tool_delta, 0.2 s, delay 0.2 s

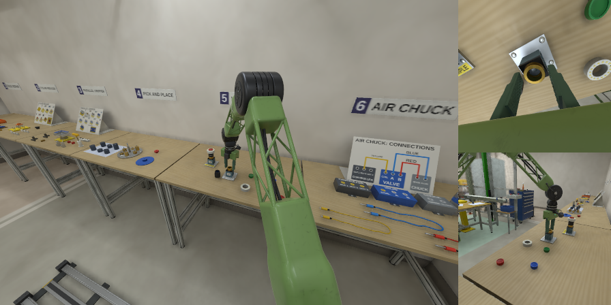R 5 571 864, 0 100 0, 84 0 -54, 49. Base. Camera 639, 0 46 89, 100 0 0

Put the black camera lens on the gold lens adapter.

R494492465500500482507 B500500500
